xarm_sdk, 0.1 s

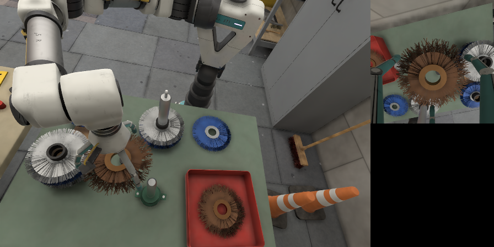R 621 -214 240, 0 -1 -100, -57 -82 0, 175, tips 0 -100 196, 88 51 196, -90 52 195. Base. Camera 785 -73 782, -54 3 -84, -22 96 17
arm.set_servo_cartesian([620.7, -213.5, 240.0, 179.8, -0.3, -34.5])
arm.set_gripper_position(850)
arm.move_thumb(0.0, -100.3, 196.2)
arm.move_index(88.0, 51.0, 196.3)
arm.move_middle(-89.6, 51.5, 195.4)
base.move(0.0, 0.0, 0.0)

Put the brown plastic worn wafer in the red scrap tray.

arm.set_servo_cartesian([622.1, -138.4, 242.5, 180.1, 0.0, -34.2])
arm.move_thumb(0.0, -79.4, 202.2)
arm.move_index(56.7, 33.0, 205.1)
arm.move_middle(-59.6, 34.5, 204.4)
base.move(0.0, -0.1, 0.0)
